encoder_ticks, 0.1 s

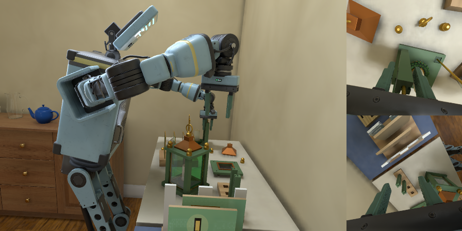R joints 126 57 -93 84 101 -109 140, 476 -399 445, 1 0 -100, -93 36 -1, 56. L joints 95 49 -100 62 -87 75 -77, 554 445 148, 1 0 -100, -100 1 -1, 38. Torso joints 502. Base. Camera 345 -1196 622, -1 97 -24, 100 3 5
3476,2693,995,3007,3202,812,3645,56,3131,2606,909,2758,1062,2898,1170,38,502,0,0,2048

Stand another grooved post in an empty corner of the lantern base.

3476,2693,995,3007,3202,812,3645,56,3146,2613,912,2770,1062,2914,1175,38,502,0,0,2048
